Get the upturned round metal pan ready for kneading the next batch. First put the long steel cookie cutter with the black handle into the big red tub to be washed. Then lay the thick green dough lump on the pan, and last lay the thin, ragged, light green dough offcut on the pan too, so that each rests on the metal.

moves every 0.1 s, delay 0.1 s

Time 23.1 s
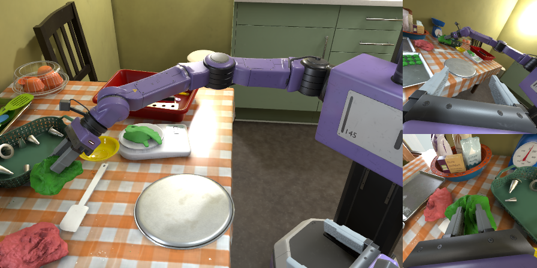C536 R406652424430558457448501585029e513620496 L546633350438514577575482563094e651592339

R501498499500500500506
R505498499
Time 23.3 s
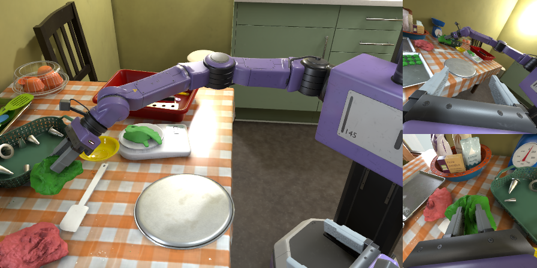C536 R406652424430558458448500585028e513620496 L546633350438514577575482563094e651592339

R510498498
R522498497500501500500
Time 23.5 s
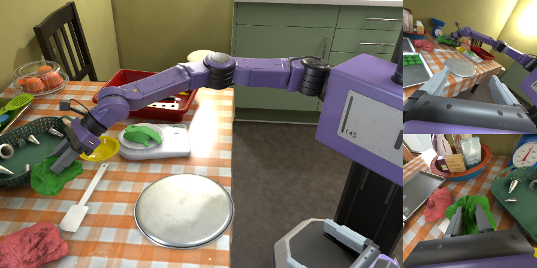C536 R406652424430558458448500585028e513620495 L546633350438514577575482563094e651592339

R535499494500502500500
R549499492500503499500
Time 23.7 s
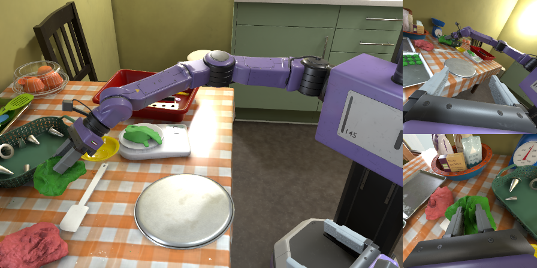C536 R409652423430558458448500586028e513619498 L546633350438513577575482563094e651592339

R558499490500503499500e505492533
R562499489500503499500e505494528
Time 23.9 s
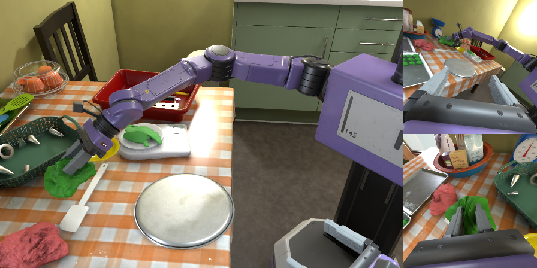C536 R416652422430558459450500587028e514617504 L546633350438513577575482563094e651592339

R564500489500503499500e505495523
R564500489501503498506e504493515
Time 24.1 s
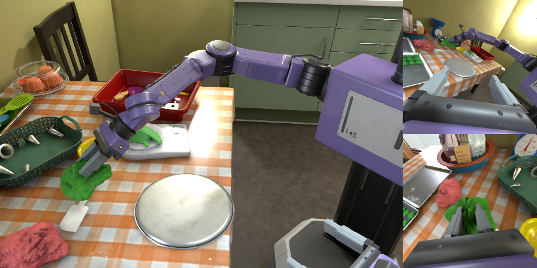C536 R427652420429559461452500588028e515616510 L547633350438513577575482563094e651592339

R564500489501504498500e504494512
R564499489501504498500
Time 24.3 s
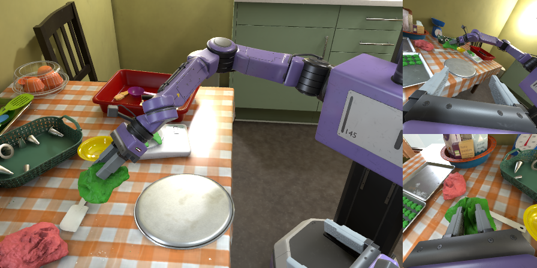C536 R438653418429560462454500589027e516615514 L546633350438513577575482563094e651592339

R564500489501504498500
R564500489501503499506
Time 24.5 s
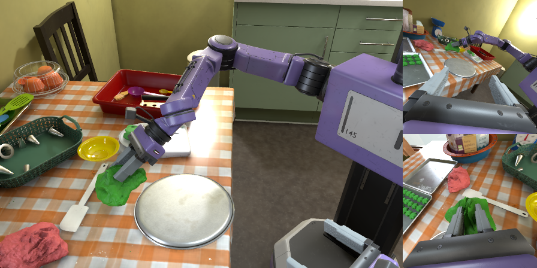C536 R450653416429561465456501590027e516614515 L547633350438513577575482563094e651592339

R564500488501503499500
R564500488501503499500
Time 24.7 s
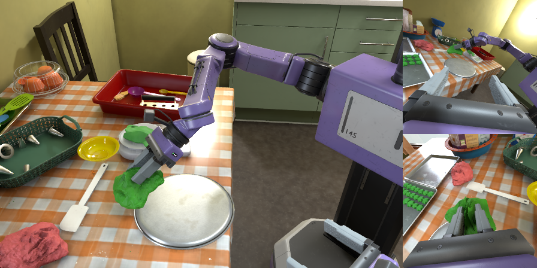C536 R461653414429562466458500591026e516612515 L547633350438513577575482563094e651592339

R564500489501504498500
R564501489501504498500
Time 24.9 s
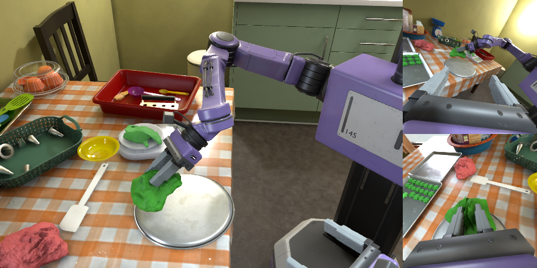C536 R472653412428562468459500591026e516610513 L547633350438513577575482563094e651592339

R563502489501504498500
R555508490501503499506
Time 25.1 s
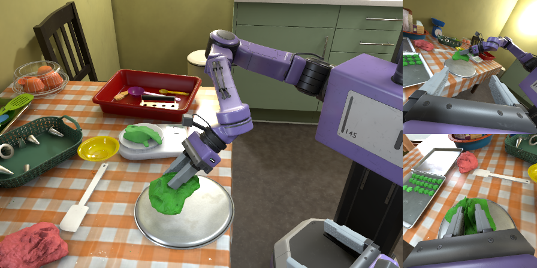C536 R483654410429563470462500592026e516608510 L547633350438513577575482563094e651592339

R543517492500502499500
R527523496
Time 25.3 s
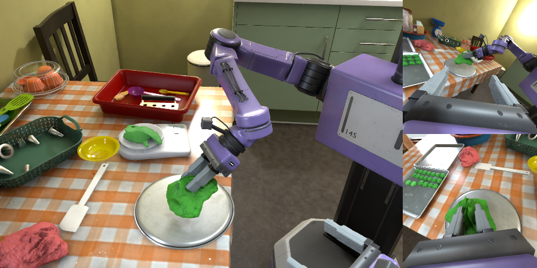C536 R494654409428564472464500593026e516605505 L547633350438513577575482563094e651592339

R514526498500501499500
R505522500
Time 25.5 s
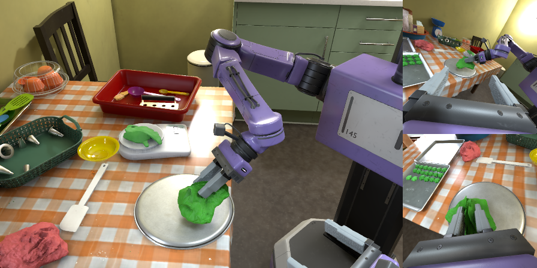C536 R499657408428564472464500593026e516605502 L547633350438513577575482563094e651592339

R501518500
R500514500
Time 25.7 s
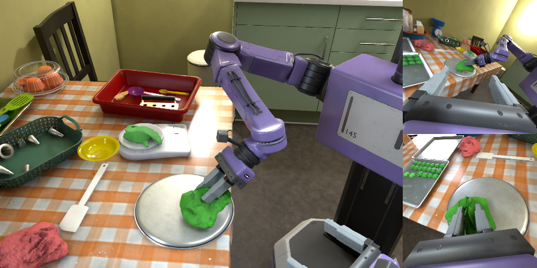C536 R501663407428564473465501594026e515606500 L547633350438513577575482563094e651592339

R498510500501500499540
R497507500501500499540
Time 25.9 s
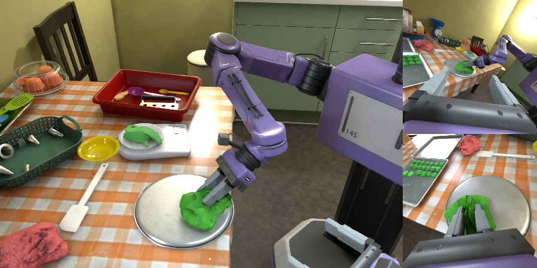C536 R501664408428564473465501594026e515607499 L547633351438513577575482563094e651592339

R497504500501500499540
R499502500500500500516
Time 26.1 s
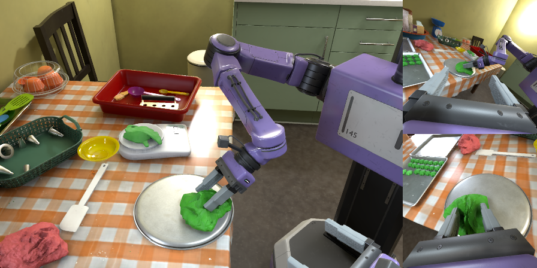C536 R501666407428564473465500594064e515608499 L547633350438513577575482563094e651592339

R500501500500500500500
hold
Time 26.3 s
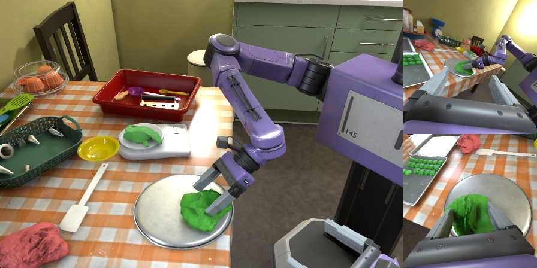C536 R501666407428564473465500594078e515608499 L547633350438513577575482563094e651592339

hold
hold
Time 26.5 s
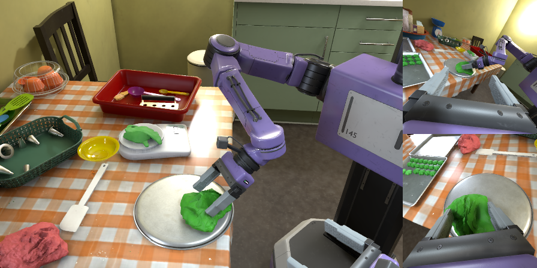C536 R501666407428564473465500594080e515608499 L547633350438513577575482563094e651592339

R501494500
R502486501
R503471501
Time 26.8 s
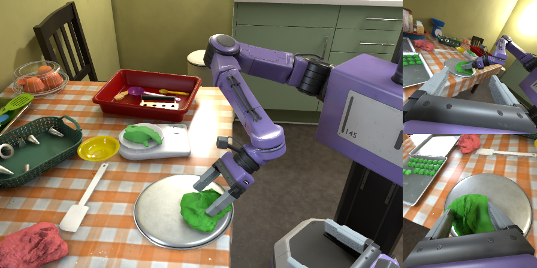C536 R501666407428564473465500594080e515608499 L547633350438513577575482563094e651592339

R502461505500501500514
R492462519500506499500
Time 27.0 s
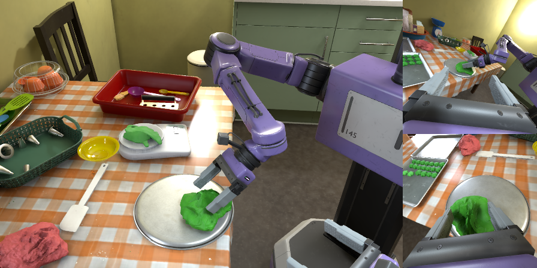C536 R501664408428564473465500594080e516606500 L547633350438513577575482563094e651592339

R480472535500513497500
R469486549500519496500
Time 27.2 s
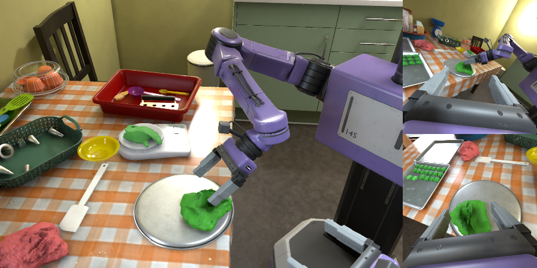C536 R501654409428564474467501594094e517603503 L547633350438513577575482563094e651592339

R464495555500521496500
R464500557500522496500
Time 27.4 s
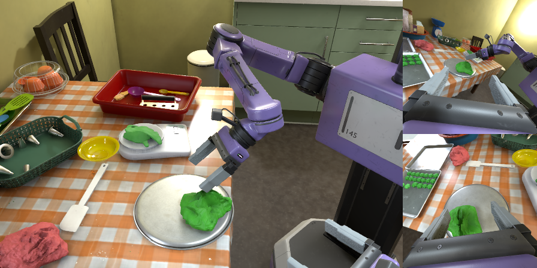C536 R496651418427566482477501597094e518602509 L547633350438513577575482563094e651592339

R464502558500522496500e506512534
R465502558500522496500
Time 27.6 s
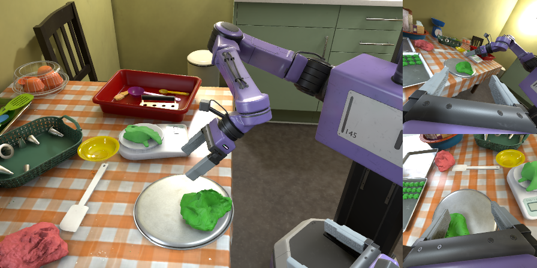C536 R491651425427568489486502599094e519604515 L547633350438513577575482563094e651592339

R464502558500522496500
R464502558500522496500
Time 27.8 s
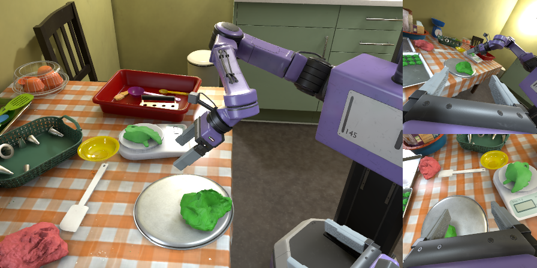C536 R483651438429570500503502600094e520606521 L547633350438513577575482563094e651592339

R465502558500522496500
R465502558500522496500
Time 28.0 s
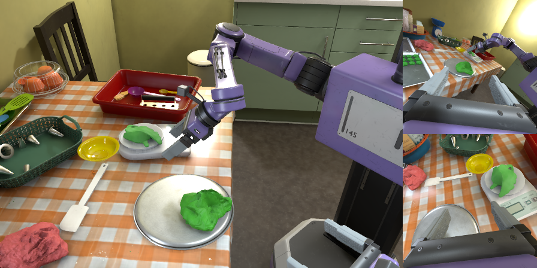C536 R477652448431572509516502599094e521608526 L547633350438513577575482563094e651592339

R466502557500522496500
R468501553500521496500
